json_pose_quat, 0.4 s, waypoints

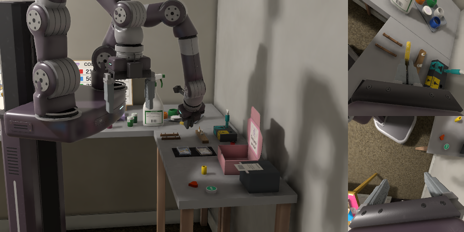R 309 -275 1006, -1 0 -100, 77 64 0, 94. L 319 365 778, -22 59 -78, 73 63 26, 8. Base. Camera 692 -1314 1288, -24 93 -27, 97 25 1
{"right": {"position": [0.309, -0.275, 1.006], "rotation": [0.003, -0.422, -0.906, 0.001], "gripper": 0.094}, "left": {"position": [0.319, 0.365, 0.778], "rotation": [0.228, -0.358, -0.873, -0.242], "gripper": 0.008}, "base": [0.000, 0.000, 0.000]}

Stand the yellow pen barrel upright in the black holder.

{"left": {"position": [0.371, 0.384, 0.802], "rotation": [0.111, -0.172, -0.944, -0.260], "gripper": 0.000}}
